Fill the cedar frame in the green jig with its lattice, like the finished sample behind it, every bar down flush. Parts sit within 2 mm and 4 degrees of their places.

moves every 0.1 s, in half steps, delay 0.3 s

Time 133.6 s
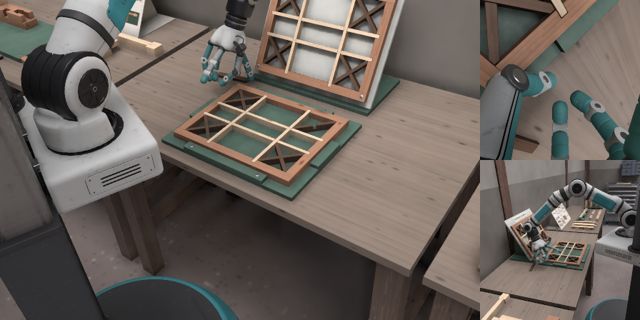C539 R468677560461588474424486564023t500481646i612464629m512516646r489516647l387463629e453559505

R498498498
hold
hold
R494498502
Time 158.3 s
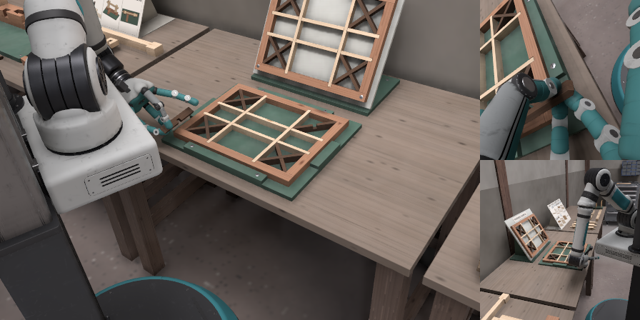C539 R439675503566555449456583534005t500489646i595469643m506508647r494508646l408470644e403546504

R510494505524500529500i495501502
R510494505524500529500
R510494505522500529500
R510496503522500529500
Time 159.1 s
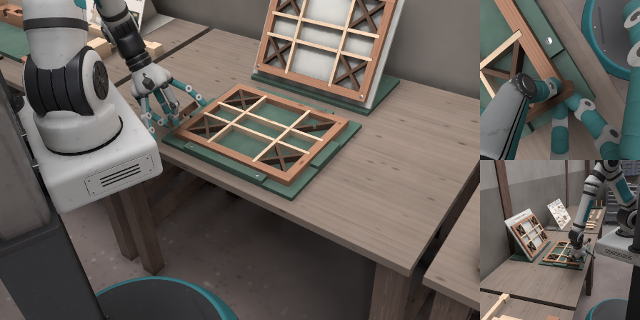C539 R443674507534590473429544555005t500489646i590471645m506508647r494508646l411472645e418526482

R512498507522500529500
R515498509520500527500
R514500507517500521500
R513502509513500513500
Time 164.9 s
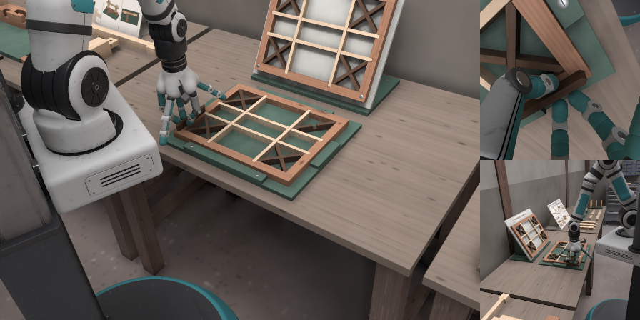C539 R449678515500600500421500561015t500485646i613464629m509513647r491512646l387464629e431524474

Rt500501499m499499499r501499499
Rt500509495i499500501m495493495r505493495l502500502
Rt500516489i497501503m491487490r509487491l506502505
R500498498t500521485i495501505m489484487r512484487
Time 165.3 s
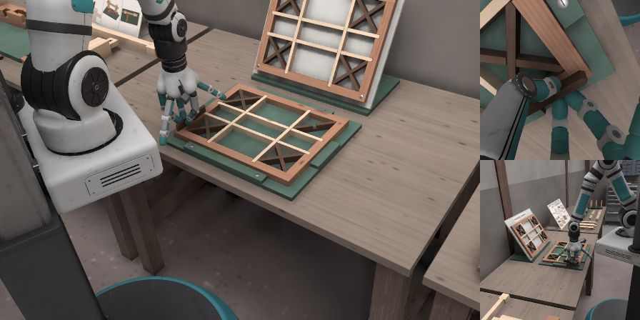C539 R449678515500600500421500561009t500488647i613464629m507510648r493510647l387464629e431524474

R500486498t500520486i494502505r511485488l506502505
R502474498i494502505l506502505
R512470495500498500500i494502505l506502505
R530474492498494500500i494502504l506502504
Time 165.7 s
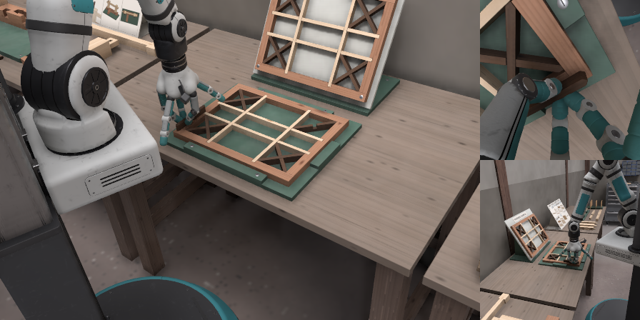C539 R449678515500600500421500561006t500490646i610464631m506509646r494509646l392465633e431524474

R561484486498490500500i494502504r510485489l506502504
R589494483500484500500i494502504l507502504
R603498480500476500500i493502504l507502504
R607498480498470500500
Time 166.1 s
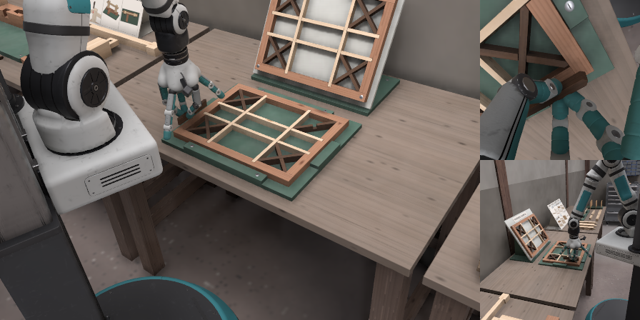C539 R452673514500600500419500559005t500490646i603467637m506509646r494509646l399467639e431522469

R607498478496466500500i493502504l505501502
R605500478498464500500i494502503l504501502
R601500480498462498500
R597500480498462498500
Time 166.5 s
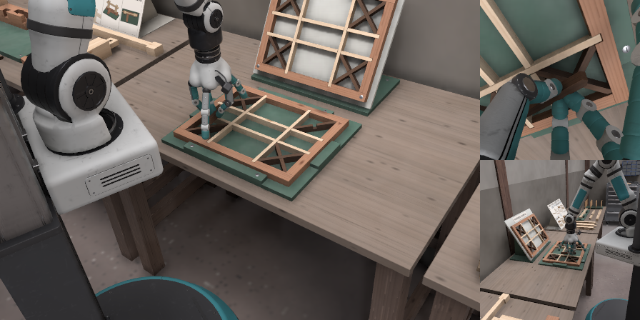C539 R475672510499600499409499542005t500490646i594469642m506509646r494509646l407470643e442524468

R599498480496462498500
R605498478496464498500
R609498478498468498500
R607500478500472498500
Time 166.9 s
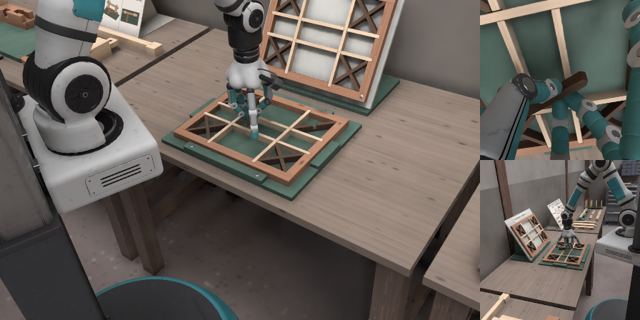C539 R497672506499600497401499516005t500490646i589471645m506509646r494509646l410471645e453529468

R597502480498478498500
R583504483498486498500
R557508489500492498500
R533508490
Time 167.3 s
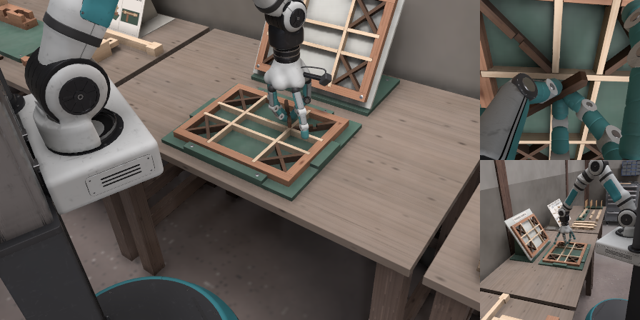C539 R520673501500600496400500493005t500490646i589471645m506509646r494509646l410471645e464535468

R514504495
R504500498
hold
hold
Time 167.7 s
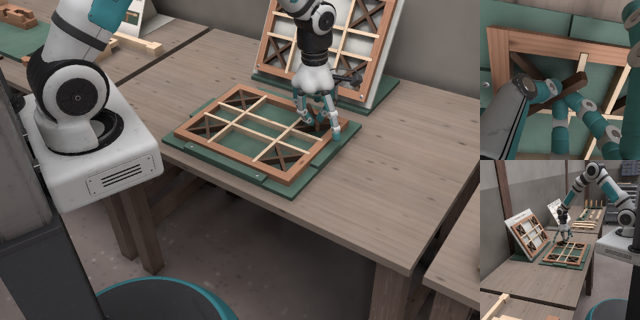C539 R530674499500600495401500488005t500490646i589471645m506509646r494509646l410471645e468538468

R500506498498500500500
R502512498498498500500
R500516500498498500500
R500512500498500500500r510484488l501500500
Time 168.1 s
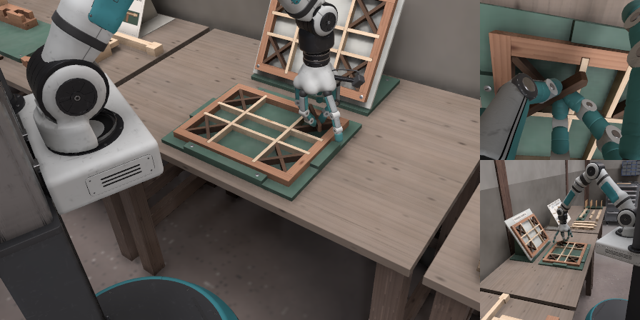C539 R531675499501600495401500488005t500490646i589471645m506509646r494509646l410471645e469539468

R498508502
R498504502
R500502502504498502500
R502502498508498502500
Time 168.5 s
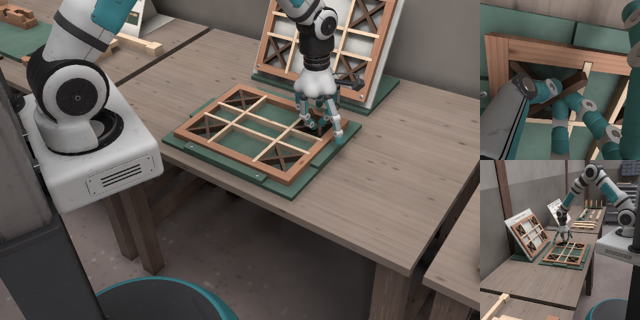C539 R531678499501600493401500487005t500490646i589471645m506509646r494509646l411471645e470541469

R500504496
R498504496504504500500
R498506498504502500500
R500510496504500500500
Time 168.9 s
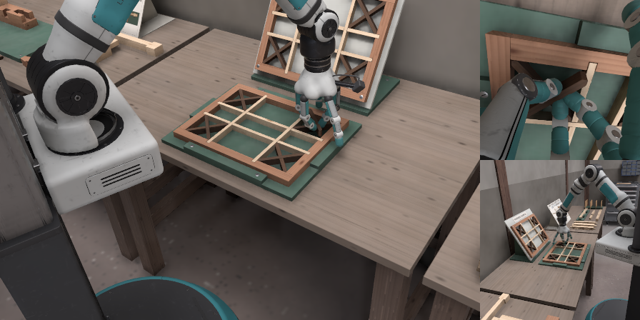C539 R531679500500600495401499486005t500490646i589471645m506509646r494509646l411471645e471541469

R500514496504498500500
R500514496
R498508496502500500500
hold
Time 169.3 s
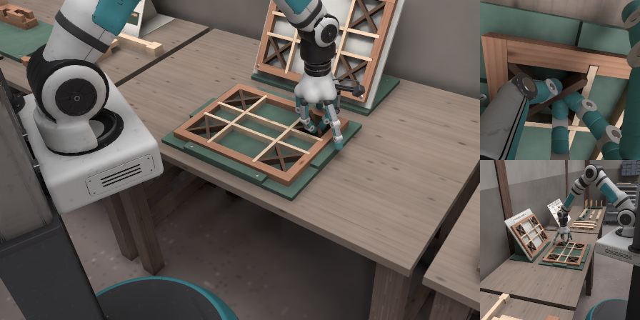C539 R531681500500600498401499487005t500490646i589471645m506509646r494509646l411471645e472542468

hold
R500500498
Rt500515491m493488492r507487492l501501501
Rt500505497m498496497r503496497
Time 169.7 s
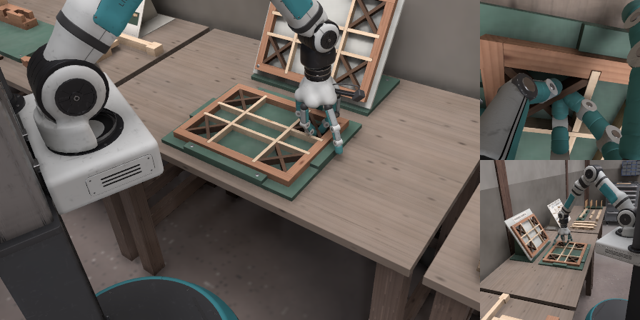C539 R531683500500600500401500487005t500490646i589471645m506509646r494509646l410470644e473542468

Rt500499500m500501500r500501500l501500500
Rl501500500
Rm501501500r499500500
Rt500500499r500500499
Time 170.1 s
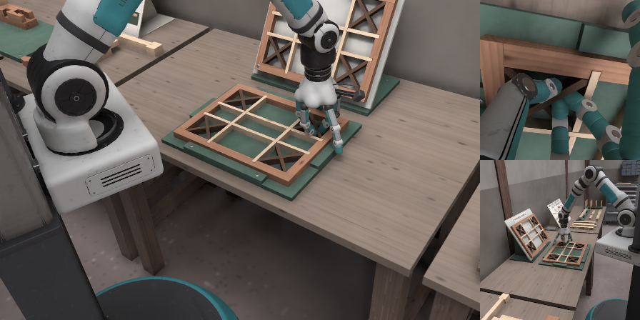C539 R531683500500600500401500487006t500489646i589471645m506509646r493509646l409470644e473543468

Rt500497500m502503500r498502500
Rt500497499m503503500
Rm503504500r499502500
Rt500499500m504504501
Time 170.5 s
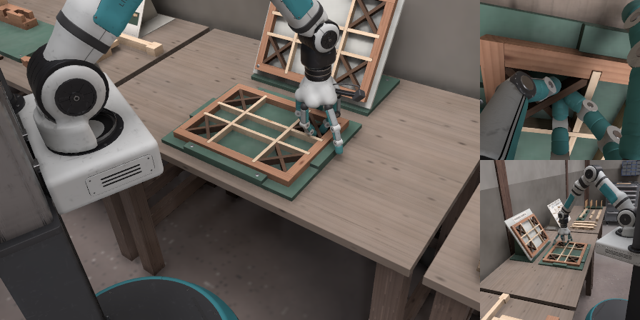C539 R531683500500600500401500487009t500488646i589471645m506510646r492511646l410470644e473543468

Rr498501500
Rm504504502
Rm504504503r498501501
hold
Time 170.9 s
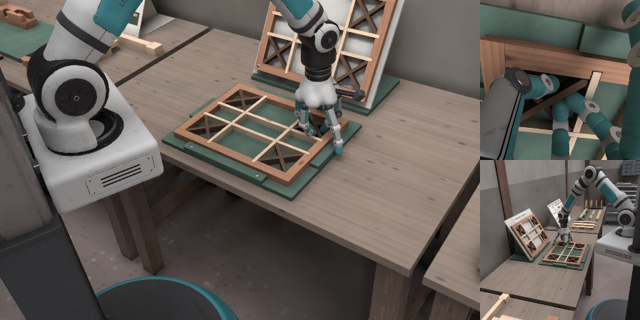C539 R531683500500600500401500487013t500485645i589471645m507511644r492512646l410470644e473543468

Rm505505504r498501501
R498498496t500498500i504499498m507507504r496503501l497499499
R498490496t500494500i512496493m510511503r493507501l487496493
R498480496t500493500i513496492m511512503r492509501l484496490
R498466498t500495501i513496492m511512503r493508501l486496490
R498452498i510497493m509510503r496504501l489497492
R496434496i508497494m500501500r501499500l493498494
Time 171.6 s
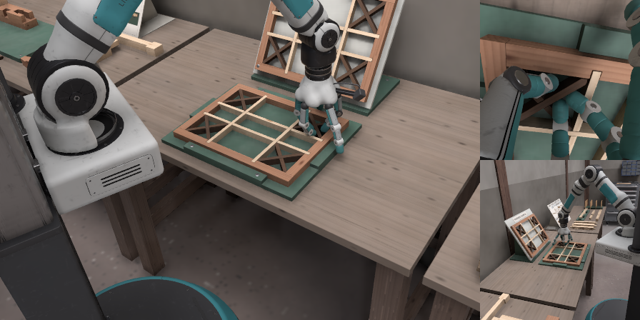C539 R531682500500600500401500487019t500482646i594470643m509514645r490515646l405468642e472542468

R490422493i507498494m495495499
R477416485l498500498
R465418480i503499497m496496499
R461428478m498498499r501499500l499500499
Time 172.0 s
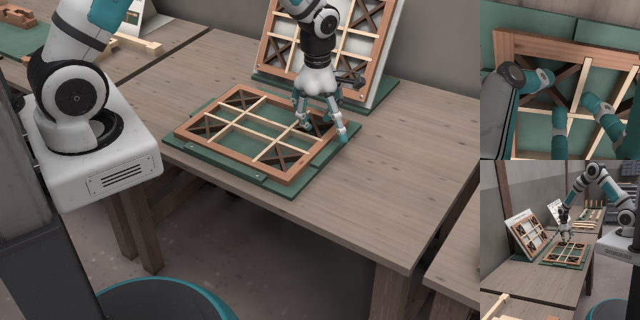C539 R531672499500600500401500487038t500477647i608465634m519525648r484521647l390464631e468537466

R463444478
R473464482
R483478487
R492490494
